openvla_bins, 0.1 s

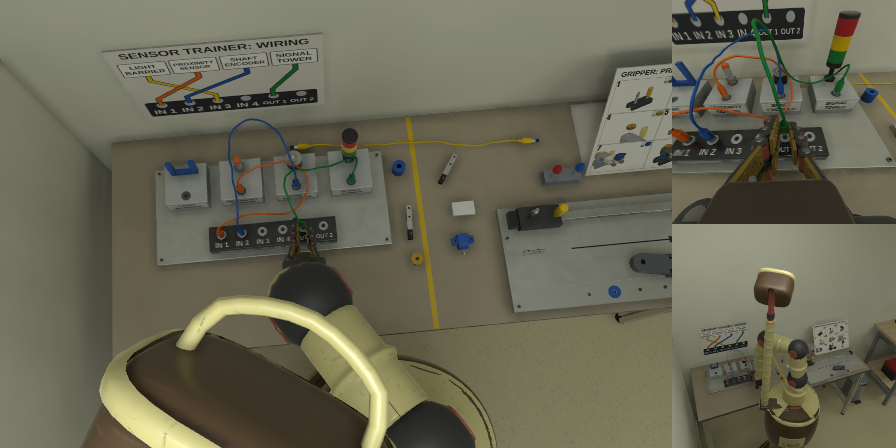R -76 13 1438, -8 -63 77, 99 -10 3, 14. Camera 1485, 0 -26 -96

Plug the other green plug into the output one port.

128 127 128 123 127 128 0
